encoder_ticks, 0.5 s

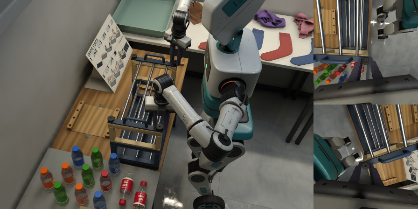R joints 148 33 -119 130 -47 70 23, 284 -122 1064, 0 0 -100, 80 -60 0, 29. L joints 126 70 -103 122 -69 101 -35, 348 303 1064, 0 0 -100, -100 -5 0, 29. Torso joints 364. Base. Camera 373 1164 2174, 0 -66 -75, -100 -4 4
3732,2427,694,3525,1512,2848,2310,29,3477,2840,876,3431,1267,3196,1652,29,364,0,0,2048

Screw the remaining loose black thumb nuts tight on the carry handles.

3745,2419,676,3526,1519,2834,3019,0,3439,2843,919,3430,1259,3209,954,0,364,0,0,2048
